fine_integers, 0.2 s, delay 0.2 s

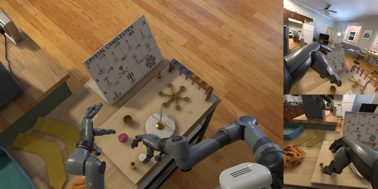R 425 136 982, -3 55 -84, 100 7 0, 67, tips 17 4 124, 27 87 125, 6 89 125, -13 40 66. L 570 209 1142, 22 -82 -53, -94 -4 -33, 96, tips 17 13 122, 29 -106 124, 6 -107 125, -18 -107 121. Camera 68 270 2229, 43 -20 -88, -48 -88 -4
42514,13613,98155,-18238,-19506,-5469,6720,1710,429,12384,2725,8726,12479,560,8873,12458,-1308,3990,6634,56979,20857,114204,15996,-18323,12040,9600,1683,1261,12196,2905,-10594,12350,560,-10686,12460,-1800,-10704,12098

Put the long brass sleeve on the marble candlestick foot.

42438,14651,92281,-18225,-19492,-5506,3970,1711,1991,12380,2626,7540,12479,560,7540,12460,-1302,3990,6626,56981,20838,114209,16000,-18326,12042,9600,1683,1261,12196,2905,-10594,12350,560,-10686,12460,-1799,-10705,12098
